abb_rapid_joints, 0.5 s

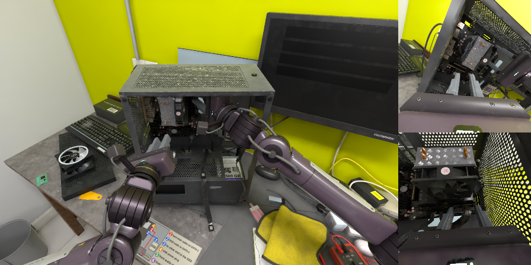R joints 50 33 -52 100 -2 -19 -36, 679 7 412, 81 58 9, -9 -2 100, 51. L joints 32 43 -66 130 56 -50 40, 547 102 334, 99 -12 -7, -7 -90 43, 22. Torso joints 708. Base. Head 0 38. Camera 139 0 681, 79 0 -61, 0 -100 0
T_ROB_R: MoveAbsJ [50.3,32.8,-51.6,99.9,-2.1,-19.1,-35.9], vmax, fine, tool0;
T_ROB_R: g_MoveTo 50.8;
T_ROB_L: MoveAbsJ [31.9,42.8,-65.8,130.5,56.3,-49.9,40.3], vmax, fine, tool0;
T_ROB_L: g_MoveTo 22.3;
Set_torso [708.2];
Set_base [0.0,0.0,0.0];
Set_head [-0.1,37.7];

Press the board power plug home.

T_ROB_R: MoveAbsJ [51.2,33.0,-51.4,98.5,-4.6,-18.1,-34.9], vmax, fine, tool0;
T_ROB_R: g_MoveTo 40.9;
T_ROB_L: MoveAbsJ [32.0,42.8,-65.8,130.3,56.0,-50.0,40.5], vmax, fine, tool0;
